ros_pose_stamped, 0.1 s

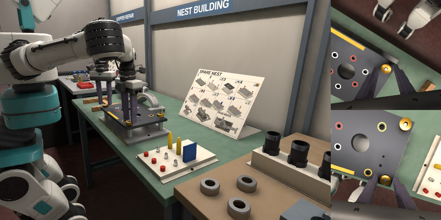R 384 -223 87, 0 0 -100, 24 -97 0, 44. L 362 86 89, 0 0 -100, -69 73 0, 44. Base. Camera 98 -1013 384, 48 83 -30, 87 -50 0
right_pose: {position: {x: 0.3844, y: -0.2227, z: 0.0875}, orientation: {x: -0.993, y: -0.120, z: -0.001, w: 0.001}}
right_gripper: {position: 0.0440}
left_pose: {position: {x: 0.3616, y: 0.0864, z: 0.0887}, orientation: {x: -0.370, y: 0.929, z: -0.001, w: 0.000}}
left_gripper: {position: 0.0440}
base: {forward: 0.0000, left: 0.0000, turn_left: 0.000}

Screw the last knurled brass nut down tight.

right_pose: {position: {x: 0.4081, y: -0.2237, z: 0.0985}, orientation: {x: -0.984, y: -0.176, z: -0.001, w: 0.001}}
left_pose: {position: {x: 0.3616, y: 0.0864, z: 0.1077}, orientation: {x: -0.418, y: 0.909, z: -0.001, w: 0.000}}
base: {forward: -0.0001, left: -0.0001, turn_left: 0.000}
